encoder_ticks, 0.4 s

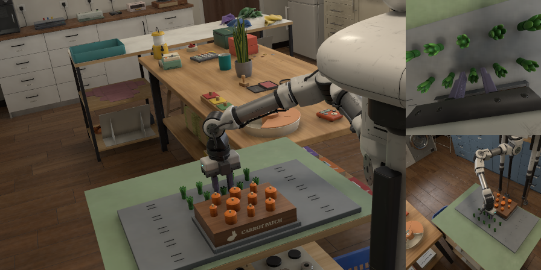R joints 32 101 -113 83 -75 69 56, 819 55 46, 0 -1 -100, -18 -98 1, 33. Torso joints 674. Base. Camera -287 671 784, 82 -42 -39, -50 -86 -12
2415,3201,759,2994,1191,2833,2687,33,674,0,0,2048

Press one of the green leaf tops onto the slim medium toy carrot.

2413,3196,756,2992,1188,2829,2687,14,674,0,0,2048
